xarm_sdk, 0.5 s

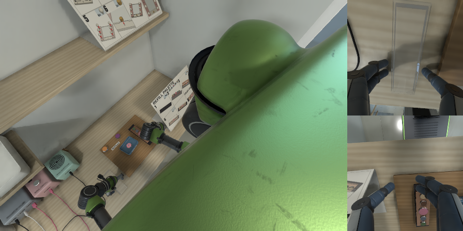R 332 -244 85, -1 2 -100, -3 100 2, 44, tips 0 -31 145, 12 30 147, -12 30 147. L 363 151 18, 1 2 -100, -1 -100 -2, 69, tips 0 44 145, 12 -43 146, -12 -43 147. Base. Camera 70 -52 969, 28 -38 -88, -80 -60 0
right.set_servo_cartesian([332.4, -244.1, 85.2, 179.0, -0.3, -178.2])
right.set_gripper_position(295)
right.move_thumb(0.0, -31.0, 145.4)
right.move_index(11.5, 29.7, 146.7)
right.move_middle(-11.5, 30.2, 147.1)
left.set_servo_cartesian([363.5, 150.5, 17.8, -179.1, -0.5, -0.4])
left.set_gripper_position(467)
left.move_thumb(0.0, 43.8, 145.2)
left.move_index(11.5, -42.7, 146.4)
left.move_middle(-11.5, -42.6, 146.7)
base.move(0.0, 0.0, 0.0)

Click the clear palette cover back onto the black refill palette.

right.move_thumb(0.0, -31.6, 145.3)
right.move_index(11.5, 29.2, 146.6)
right.move_middle(-11.5, 30.3, 147.0)
left.set_servo_cartesian([365.2, 149.5, 15.8, -179.1, -0.5, -0.4])
left.set_gripper_position(386)
left.move_thumb(0.0, 37.0, 145.2)
left.move_index(11.5, -36.0, 146.4)
left.move_middle(-11.5, -35.8, 146.7)
base.move(0.1, -0.2, 0.0)
